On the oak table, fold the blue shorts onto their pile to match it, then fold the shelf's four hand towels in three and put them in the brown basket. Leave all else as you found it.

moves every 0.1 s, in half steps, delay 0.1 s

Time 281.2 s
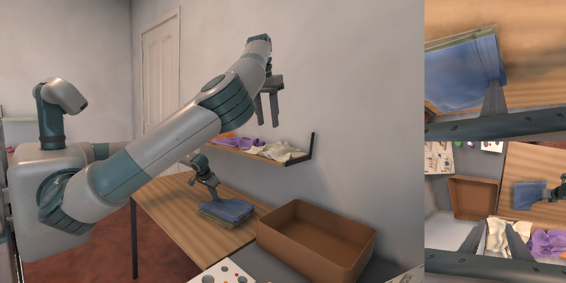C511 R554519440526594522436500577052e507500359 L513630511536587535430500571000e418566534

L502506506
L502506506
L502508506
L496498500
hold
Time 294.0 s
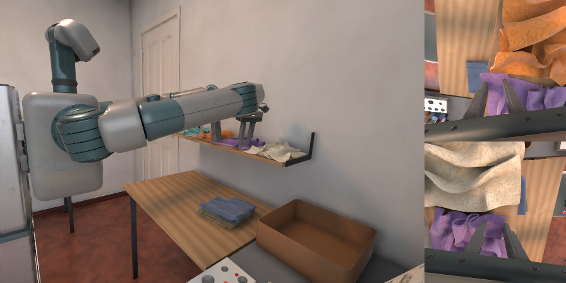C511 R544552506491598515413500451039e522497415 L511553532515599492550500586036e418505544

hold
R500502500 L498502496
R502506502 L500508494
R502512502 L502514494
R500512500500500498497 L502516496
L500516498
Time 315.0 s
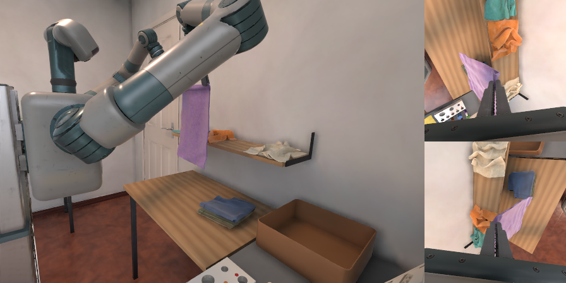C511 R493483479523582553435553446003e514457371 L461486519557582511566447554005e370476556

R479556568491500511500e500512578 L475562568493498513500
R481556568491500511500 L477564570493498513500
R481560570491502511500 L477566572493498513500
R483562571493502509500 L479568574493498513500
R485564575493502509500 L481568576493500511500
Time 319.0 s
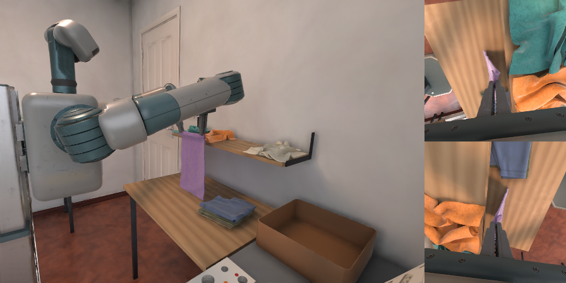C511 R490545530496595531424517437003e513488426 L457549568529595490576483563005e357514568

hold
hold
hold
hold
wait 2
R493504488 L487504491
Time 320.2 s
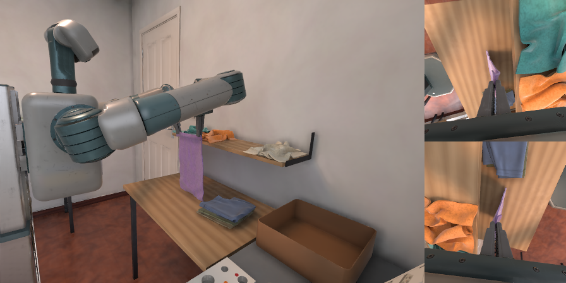C511 R485546526496595531424517437003e514487424 L452550565529595491576483563005e353515568

R465514464e505494490 L461514467
R463514463 L459514465
R461516461 L457514465
R459516461 L455516463
R459518461 L455516463
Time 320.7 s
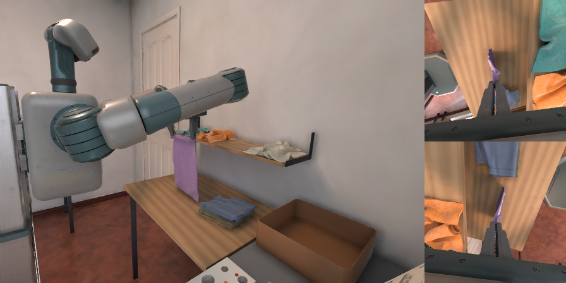C511 R477549519496595531424518437003e515486421 L444553558529595490576483563005e345516568

R459518461 L455518463
R461520461 L457520465
R463522463e502498496 L457522465
R463524463 L459524465
R465526464 L459524467
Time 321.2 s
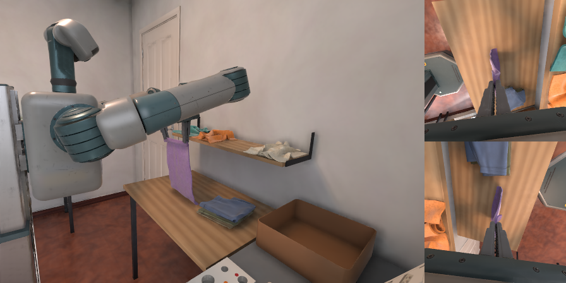C511 R469553512496595531424517437003e516486419 L435557551529595490576483563005e336518567

R463530465 L459528467
R465532464 L462530469
R465534464 L462534469
R465536464 L462536469
R465540466 L462538469
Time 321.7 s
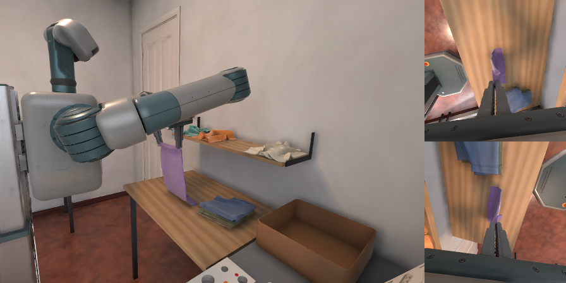C511 R461560506496595531424517437003e516486419 L428563545529595490576483563005e328521566

R465544466e499510510 L464540469
R465546466 L464542469
R467546466 L464546469
R467548466 L464548469
R470546468 L466546470
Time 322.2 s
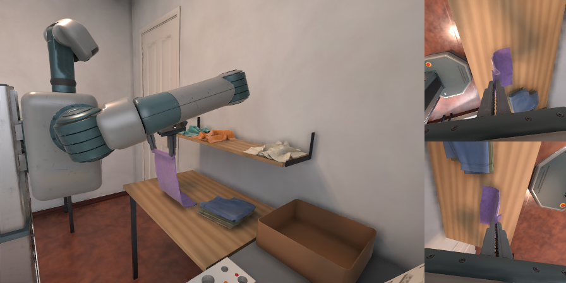C511 R453569500496595531424517437003e516488421 L420572538529595490576483563005e320523564

R476534476 L474534480
hold
hold
hold
R502502496
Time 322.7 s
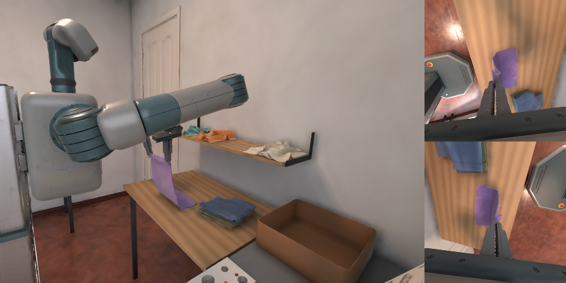C511 R450574497496595531424517437003e516491423 L416578535529595489576484563005e315525562

hold
hold
hold
hold
hold
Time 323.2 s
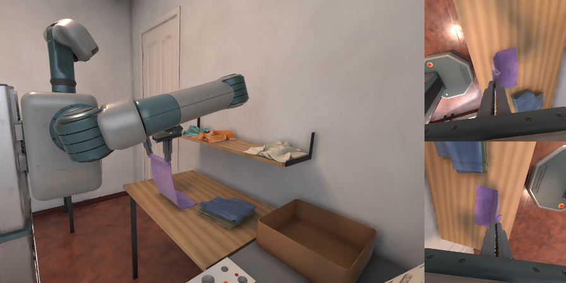C511 R450574497496595531424517437003e516491423 L416578535529595489576484563005e315525562

hold
hold
hold
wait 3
R515510507 L511510507502500500500e510496505
R527522516502500498500 L523522518e519502507
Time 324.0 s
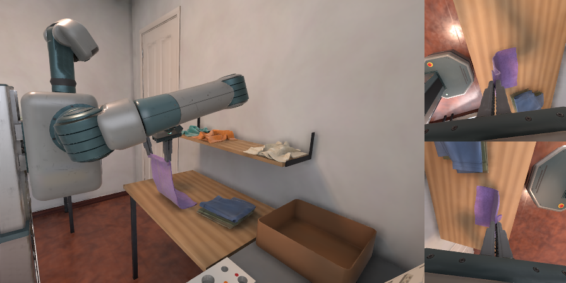C511 R450574497496595531424517437003e516491423 L416578535529595489576484563005e315525562

R538530523 L534530526504500498500
R540532525504502496500 L536532527
R540534525 L536534527504498498500
R538534525502502494500e505522508 L536534527504498498500
R540534525502500496500e504522506 L536534527506498498500
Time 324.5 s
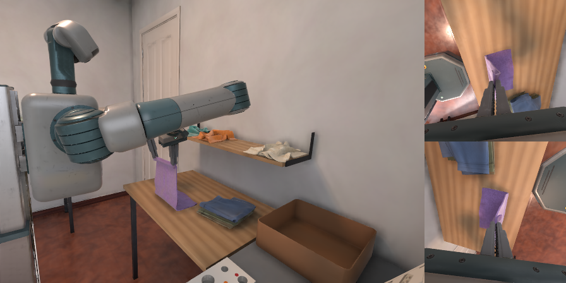C511 R457580502498595532424519438003e518496423 L424584541531595491576481562005e319526563

R540534527504500496500 L536534527506500496500
R540536525504500496500 L534536528
R538536525 L536536527504500498500
R538536525502500496500 L536534527504498498500
R538536525502500496500 L534536528504498498500
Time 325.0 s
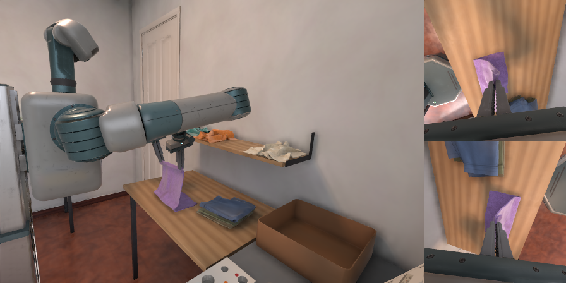C511 R465587508500594534425523438003e519501423 L431591547533594493576478562005e325529565

R538536525504502494500 L534536528504500496500
R538536523504502494500 L534536528506500496500
R538538525506500494500 L534536528506500494500
R538538523505500492500 L536534527508498493500
R538536525505500492500 L536536529508498493500
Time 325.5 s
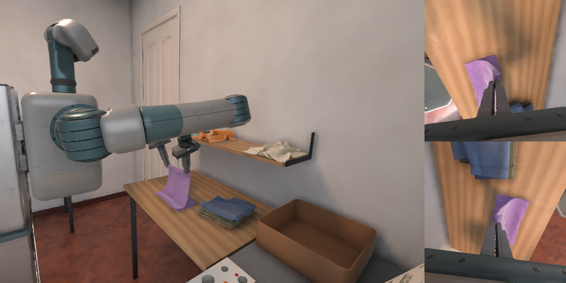C511 R473595514503593537426527439003e519507424 L439599553536593495575474561005e330533566

R536536525505500492500e497524510 L534536530508498493500
R536538525505502492500e497526510 L534536530508500493500
R536538523507502491500e497528510 L534536528508500493500
R538538523507502491500 L534536528508500493500
R538540523505500492500 L534536528508498493500
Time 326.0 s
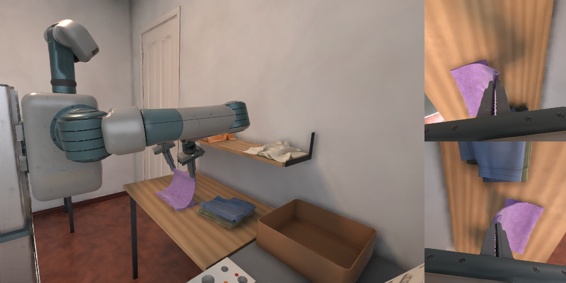C511 R480603520508591541427533440003e519512426 L447606559541591499573468560005e334537566

R538540523505500492500 L534538528507498491500
R536540525505500492500 L534538528507498491500
R536540523507500491500 L534538530507500491500
R534538522507500491500 L532536526508500493500
R523528514 L521526518
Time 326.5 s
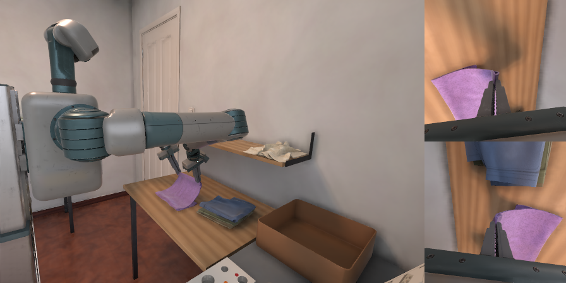C511 R487611526513589545429539442003e519519427 L454614565546589503571461558005e339542566

L511512509
hold
hold
hold
hold
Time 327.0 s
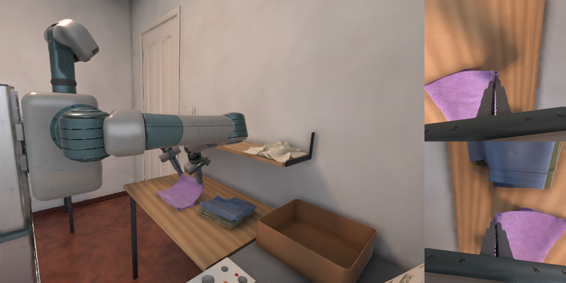C511 R489614528514588546430542442003e519522428 L457616566547588505571459558005e341544566

R489510487496502502500 L487510489498500502500
R476520476494502504500 L474518478496500506500
R465528466492500507500e496510506 L464524471495498508500
R463528465492500507500e498514502 L462524469495498508500
R463528467493500509500e498514502 L464526471493500511500
R465528466491500509500 L464526471493500511500
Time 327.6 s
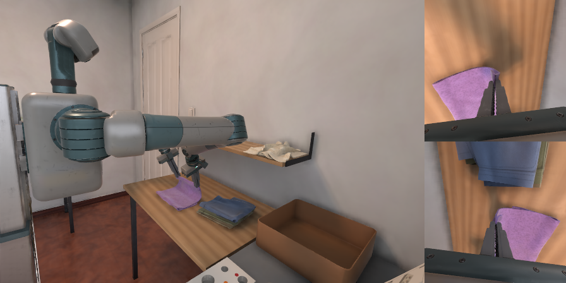C511 R485618524511590543428537441003e518523428 L452620563544590502572463559005e339545565

R465530466491500509500 L466528470493500511500
R468530468491500511500 L466528472493500511500
R468528468491500511500 L468524474491500513500
R470528470491500513500 L470524474489500513500
R470528470489500513500 L472524474489500515500
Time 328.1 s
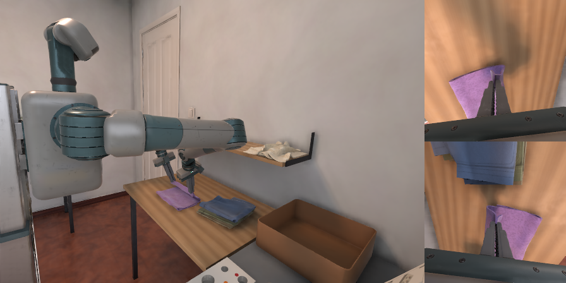C511 R477624518505593538426528439003e518527428 L445626557538593497574472561005e337545565

R470528472487500513500 L470524476489500515500
R470528472487500513500 L472524476489500515500
R472528474489500513500 L472524478489500515500
R472528474489500513500 L474524478489500515500
R476526476489500513500 L476522480489500515500
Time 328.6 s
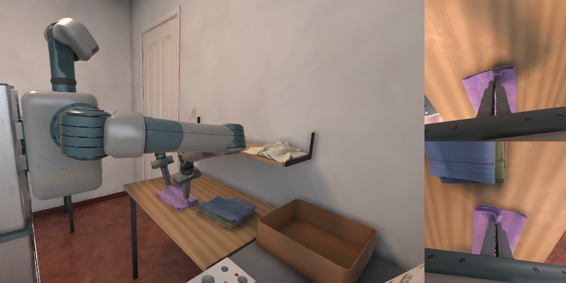C511 R471630512496595530424516437003e518532428 L440631552528595489576484563005e338547565

R483518481 L483514485
hold
R498500494498500502500
R500498496
L500498498
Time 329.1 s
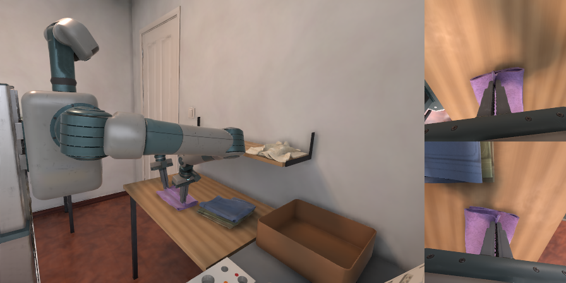C511 R467634509490596526423509437003e518535427 L436634550523596485577492563005e339548565

hold
R500500494494500504500 L498498496496500506500
R497500490487500515500 L495498492487500517500
R493498486480500524500 L491498489482500525500
R491498487476500528500e496518502 L491498487478500530500
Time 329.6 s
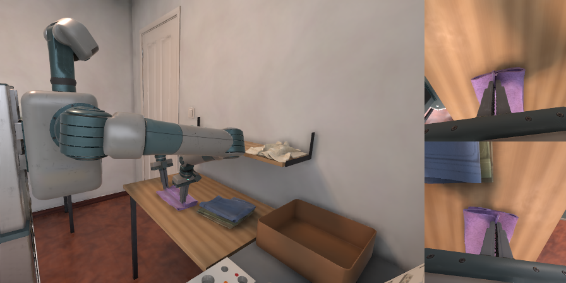C511 R467634509487596523423505436003e518535427 L436635549520596482577496563005e340548565

R491498487480500524523e494516506 L491498487482500523521e550500504
R493496490487500515500 L491496491487500515500
R494494494494500506528 L494494494494500506540
R494496494 L496496494498500502524
R496498494500500500516 L498496494500500500517
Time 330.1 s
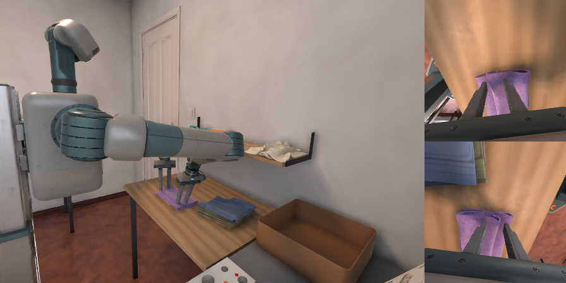C511 R466634507473596512424486437049e517538428 L434635548506595471576515563048e348548565

R495498492 L495498492502500500500
R489498489504500498503 L489498489504500498504
R481496481506500494500 L481496481506500494500
R476492480507500491500 L478492480507500491500
R479488484507500491500 L481490481507500491500
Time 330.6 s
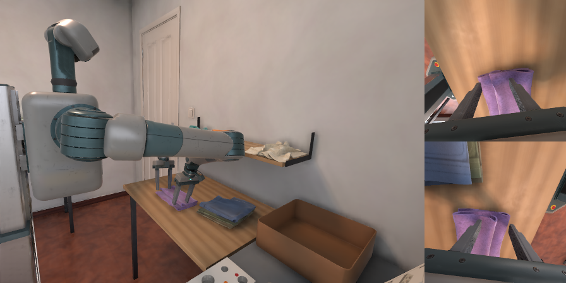C511 R464634506474596513423488437068e518537427 L433634546507596472577513563069e345547565

R489480491507500491500 L489484489507500491500
R500468498505500492500 L496474494505500492500
R510450505506500494503 L502462500507500491500
R521430514508500493500e508448495 L504448502505500492500
R521434513506500494500 L504452502506500494500
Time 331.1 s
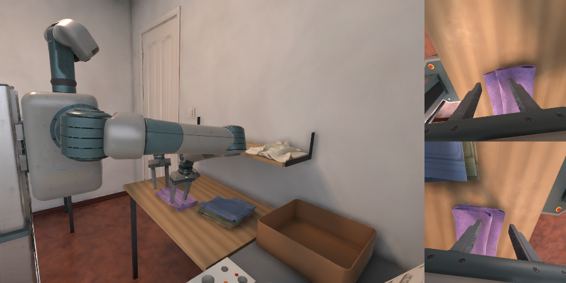C511 R462629504481597517423496437068e519532427 L430631544513596477577505564069e339545565

R515454509
L502484498
hold
hold
hold
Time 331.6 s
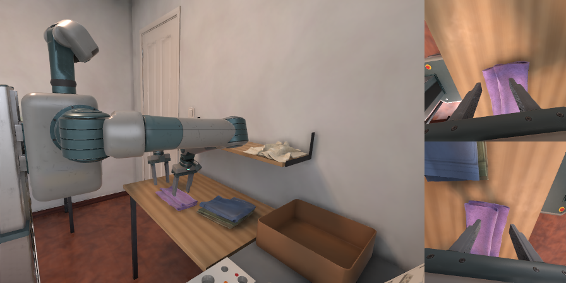C511 R465621506483597520423500437071e519525426 L431625545516597479577501564069e337543566

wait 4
R502500496 L502498496
hold
hold
R500498496
L500498498
hold
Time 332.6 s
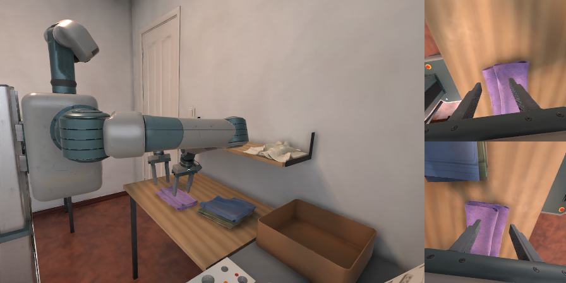C511 R465621506483597520423500437071e519525426 L431625545516597479577501564069e337543566

hold
R512504523496500496493 L529500508511500509495
R523512546491500491500 L553504518521500516500
R530520560487500489492 L570506525530500524493
R530524556487500487500 L564508527534500526500e636500500
R525526542489500489496 L548510523532500524495e620498495
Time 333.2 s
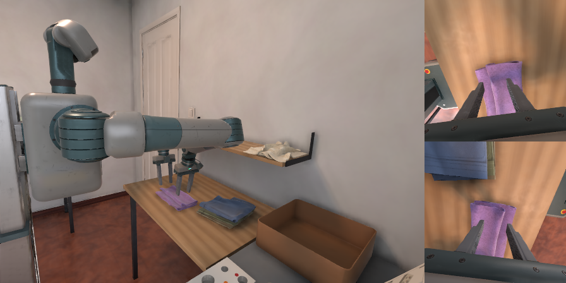C511 R468623512487598515423500436056e515526432 L438626547509599488577501564057e349544566

R520526529491500489500 L533510518528500520500e596496493
R515530517493500492500 L521518513519500513500
R511534509 L515526509
R508538505 L509536507
R506538504 L504540506
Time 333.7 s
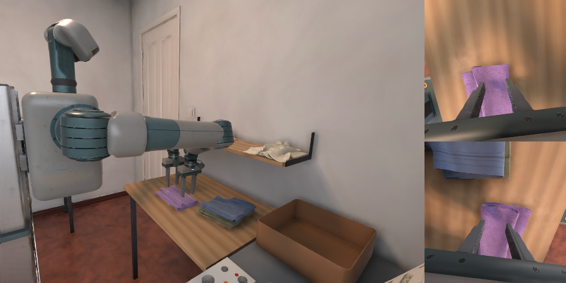C511 R472630519493599508423499436052e508530441 L446629551496600505577500564052e367544565

R504528502 L502530500
R502514498
L500504498
hold
hold
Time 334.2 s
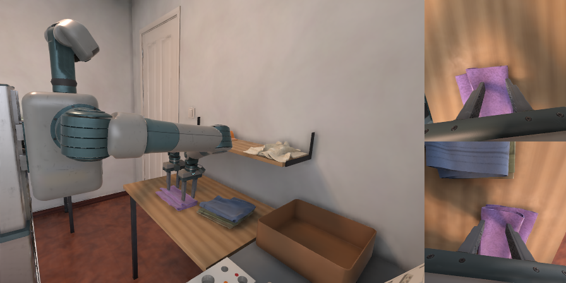C511 R473635520493599508423500436052e507534441 L446635552495600505577500564052e368547564

hold
R500502498 L500502498
R500508498 L500510498
R500512498 L500518498
R500510498 L500522498
R500508498 L500520498
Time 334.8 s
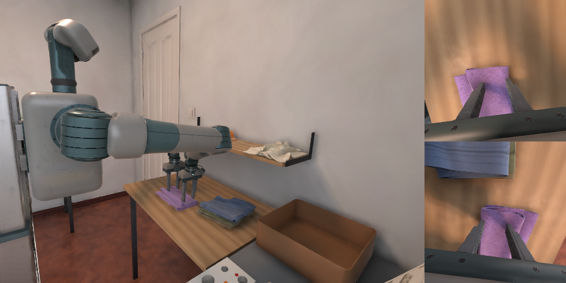C511 R473636520493599508423500436052e507535441 L446637552495600505577500564052e368548564

L500514498
R500504498 L500506498
R500504498 L500502498
R500504498
R500502498 L500504498
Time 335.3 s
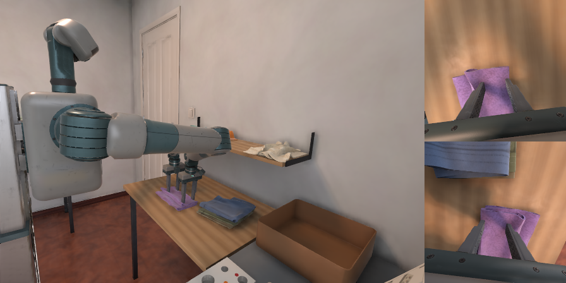C511 R473638520493599508423500436052e507536441 L446639552495600505577500564052e369549564

R500502498
hold
R500502498500500500493 L500502498500500500493
R500502498
L500504498
R500502498500500500497
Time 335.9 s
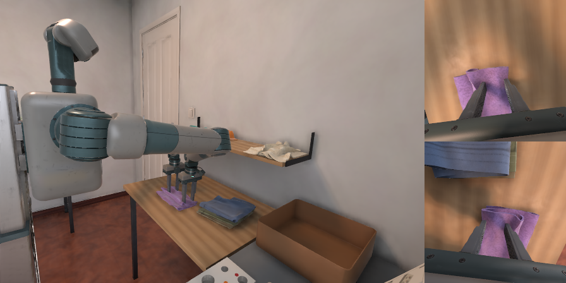C511 R473639520493599508423500436045e507537442 L446639552495600505577501564045e369549564

R500502498
R500504498
R500504498502500500494 L500502498502500500493
hold
L500504498
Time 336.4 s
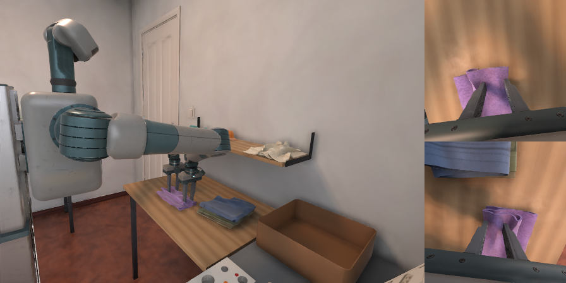C511 R473639520493599508423500436037e506537442 L446639552495600505577501564043e369549564

L500504498500500498497
hold
R500504498
R500504498500500500493 L500504498502500500493
hold
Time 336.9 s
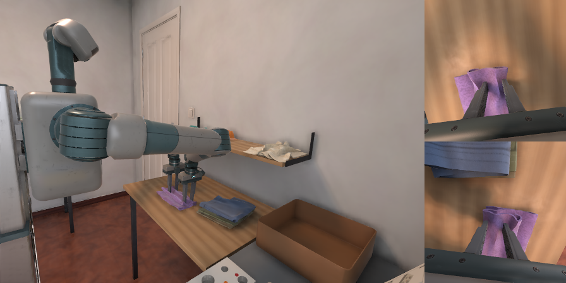C511 R473639520493599509423500436037e507537441 L446639552495600505577500564036e369550564

hold
hold
R500504498500500500493 L500504500500500500493
hold
R500506498500500498497
